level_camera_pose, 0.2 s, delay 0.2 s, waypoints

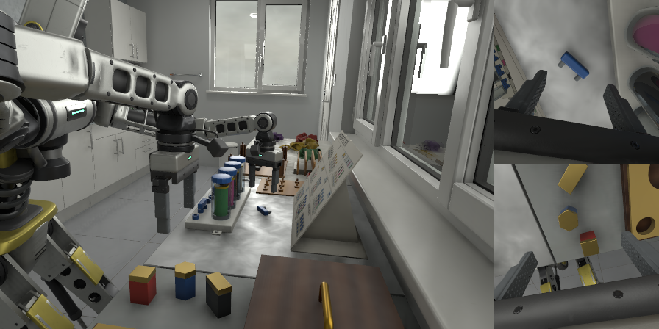R -121 239 580, 0 100 0, -19 0 -98, 110. L 62 327 1039, 0 100 -1, -81 0 59, 75. Base. Camera 420, 1 24 97, 100 -3 0
R470560395500600500481500402110 L515582510500600499419500559075 B500500500

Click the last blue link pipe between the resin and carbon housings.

L515587510500600500459500591075
